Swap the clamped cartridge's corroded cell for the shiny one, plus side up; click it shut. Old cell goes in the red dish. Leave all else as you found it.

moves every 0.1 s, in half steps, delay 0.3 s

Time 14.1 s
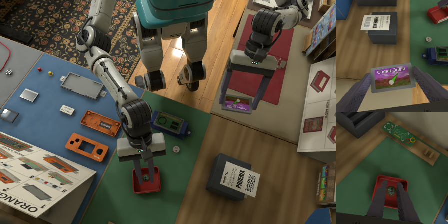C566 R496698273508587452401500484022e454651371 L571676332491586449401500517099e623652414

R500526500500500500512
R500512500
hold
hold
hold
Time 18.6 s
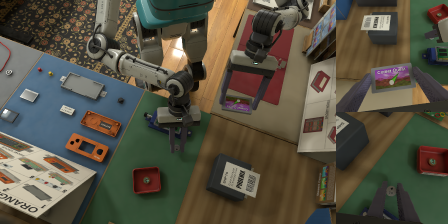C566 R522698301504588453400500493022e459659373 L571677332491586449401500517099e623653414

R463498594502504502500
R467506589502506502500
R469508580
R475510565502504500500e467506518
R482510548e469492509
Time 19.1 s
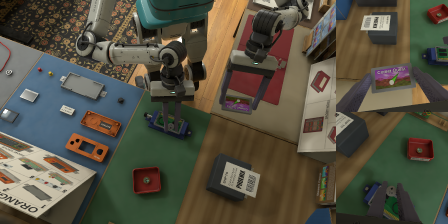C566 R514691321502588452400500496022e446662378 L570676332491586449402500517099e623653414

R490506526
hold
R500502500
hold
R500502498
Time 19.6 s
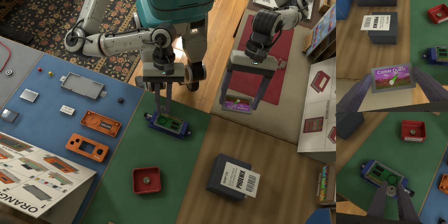C566 R509693334501588452400500498022e440662380 L571676332491586449401500517099e623653414

R499504484
R500508467
R502510463
R500512465
R500514478
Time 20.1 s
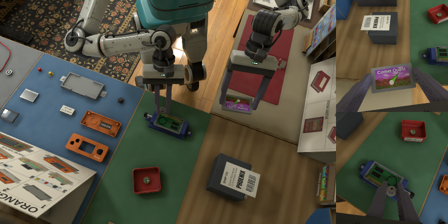C566 R509694330501588453400500498022e440661380 L570676332491586449401500517099e623653414

R500516490
R500516498
R500514498
R500512500
R500512500
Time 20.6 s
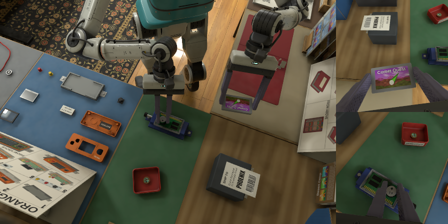C566 R509698325501588453400500498022e440662380 L570676332491586449401500517099e623653414

hold
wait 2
R500502500
R500500500500500502511
hold
hold
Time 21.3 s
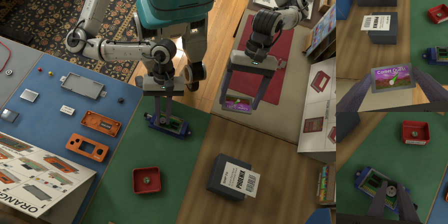C566 R509699325501588452400500498022e440663380 L571676332491586449401500517099e623653414

hold
hold
hold
hold
hold
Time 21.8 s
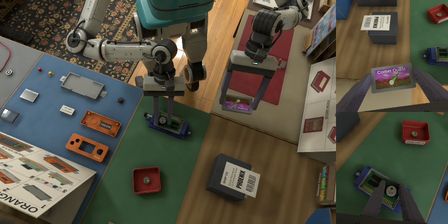C566 R509699325501588452400500498033e441663380 L571676332491586449401500517099e623653414

R498484500 L475506496500502500500
R496468501 L446512493500506500500
R479458498 L425516491500508500500
R460456493500502500540 L411518489498508500500
R435462491500502500540 L401522489498510500500
R417468488500500500540 L395522490500512500500
R410470487500500500540 L394522488498512500500
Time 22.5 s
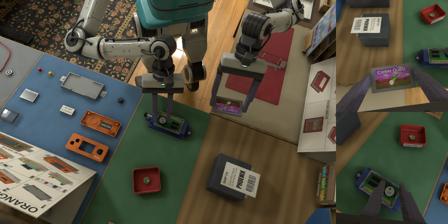C566 R506692325500588452400500498033e438659379 L558679330489586450402500522099e614653409

R409470487500502500540 L394522488498510500500
R408470485500502500540 L398522487498510502500
R410470485500502500540 L405522488500510502500
R410470487500502500540 L426528493500508500500
R415472488500502500536 L453534496498506500500
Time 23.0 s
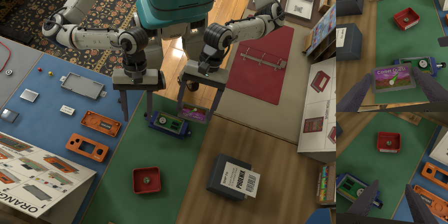C566 R482683321500588452400500499073e419650388 L529686327484586451405500531099e593651403

R429476490 L477532498
R446480491498500500500 L494528499
R469490495 L498516500
hold
hold
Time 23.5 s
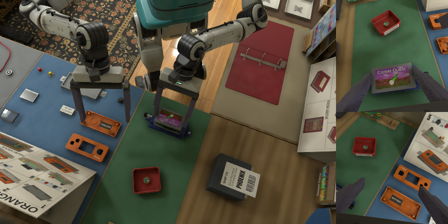C566 R460675317500588452400500500128e407642398 L514694325481586452407500536099e584653403

L502500500
hold
L500500500
L500504500
L500510500500502500500
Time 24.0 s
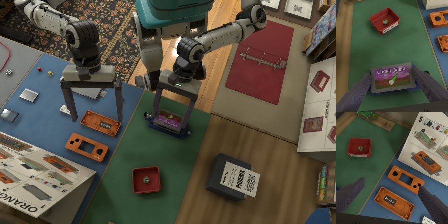C566 R458675317500587451400500500128e407641399 L514695325481586452407500536099e584653403

L500514500
L500514500
L500512500
L502514500
L502516500
L502522500
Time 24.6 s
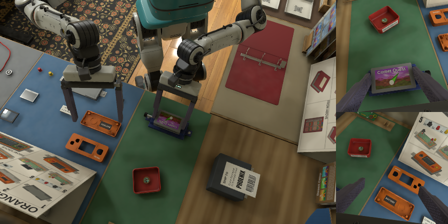C566 R458675317500587451400500500128e407641399 L514698325481586452407500537099e584655404

L502526500
hold
hold
L500524500
hold
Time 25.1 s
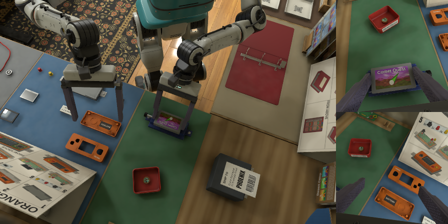C566 R458674317500587451400500500128e407641399 L514699325480585451407500537099e585655404

L500518500
L500508500
L500502500
L500498500
hold
L500496500
hold
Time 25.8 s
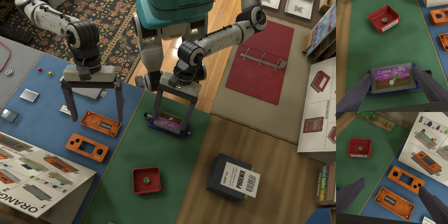C566 R458675317500587451400500500128e407642399 L514699325480585451407500537099e585655404

hold
L500498500
L500500500500500500516
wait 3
L500500500502500500513
L500486500
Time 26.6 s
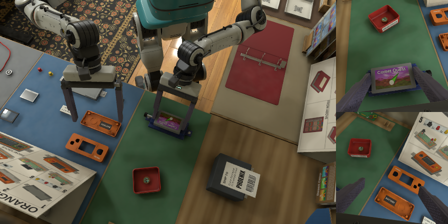C566 R458675317500587451400500500128e407641399 L514699325480585452407500537115e585655404

L502468500
L506454501
L512444500
L520438499
L528440499e515478493
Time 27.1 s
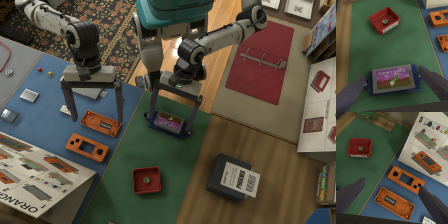C566 R458675317500587451400500500128e407641399 L515694325481586452407500537128e585652403

L528448499e515482495
L522460498e513482496
L512478500e508492499
hold
L500500500
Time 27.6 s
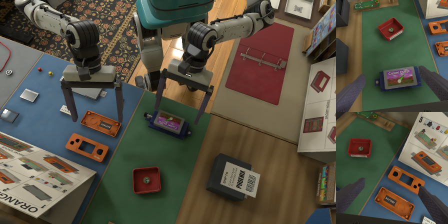C566 R458675317500587451400500500128e407641399 L521678324480586452407500537128e589646401

hold
hold
hold
hold
hold
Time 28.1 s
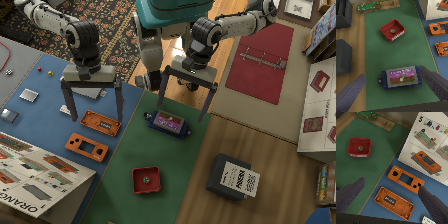C566 R458675317500587451400500500128e407641399 L522676325480586452407500537128e589646401

hold
hold
hold
hold
hold
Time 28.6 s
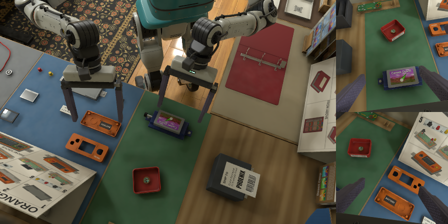C566 R458675317500587451400500500128e407641399 L522676324481586452407500537128e589646401

done
